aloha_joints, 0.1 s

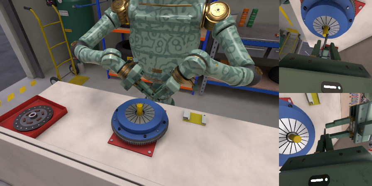R joints 58 34 -68 112 98 -60 81, 403 26 238, 2 79 -61, 1 61 79, 6. L joints 46 37 -47 117 107 -96 0, 396 62 235, 0 -61 -79, 100 -1 1, 30. Torso joints 402. Base. Camera 922 168 642, -75 -27 -60, -33 94 -1
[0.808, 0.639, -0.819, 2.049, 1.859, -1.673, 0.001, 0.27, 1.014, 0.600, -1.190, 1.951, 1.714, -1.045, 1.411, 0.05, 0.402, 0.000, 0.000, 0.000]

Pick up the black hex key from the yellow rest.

[0.849, 0.753, -0.799, 2.103, 1.967, -1.739, 0.083, 0.27, 1.015, 0.600, -1.189, 1.950, 1.716, -1.046, 1.405, 0.00, 0.402, 0.000, 0.000, 0.000]
